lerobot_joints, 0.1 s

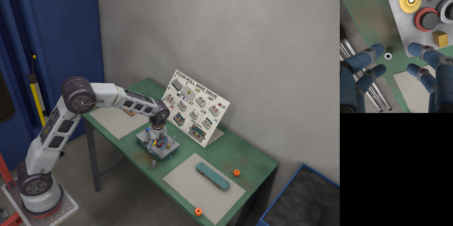R joints 20 27 97 1 57 -1, 822 -185 110, 0 1 -100, 95 -32 0, 34, tips 18 -25 147, 18 25 147, -18 25 147, -18 -25 147. Torso joints 378. Base. Camera 125 -819 1156, 59 48 -65, 69 -72 9
{"j1.pos": 19.5, "j2.pos": 26.6, "j3.pos": 97.0, "j4.pos": 0.6, "j5.pos": 56.5, "j6.pos": -1.4, "grip.pos": 27, "thumb_x.pos": 18.5, "thumb_y.pos": -25.3, "thumb_z.pos": 147.0, "index_x.pos": 18.4, "index_y.pos": 25.1, "index_z.pos": 147.0, "middle_x.pos": -18.4, "middle_y.pos": 24.8, "middle_z.pos": 146.7, "ring_x.pos": -18.4, "ring_y.pos": -25.2, "ring_z.pos": 146.6, "t1.pos": 378.2, "forward.pos": 0.0, "left.pos": 0.0, "turn_left.pos": 0.0}

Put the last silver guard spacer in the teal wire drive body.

{"j1.pos": 22.9, "j2.pos": 26.3, "j3.pos": 101.4, "j4.pos": 0.7, "j5.pos": 52.4, "j6.pos": 12.4, "grip.pos": 27, "thumb_x.pos": 18.5, "thumb_y.pos": -25.4, "thumb_z.pos": 147.0, "index_x.pos": 18.4, "index_y.pos": 25.2, "index_z.pos": 147.0, "middle_x.pos": -18.4, "middle_y.pos": 24.8, "middle_z.pos": 146.6, "ring_x.pos": -18.4, "ring_y.pos": -25.3, "ring_z.pos": 146.5, "t1.pos": 378.2, "forward.pos": 0.0, "left.pos": -0.1, "turn_left.pos": 0.0}
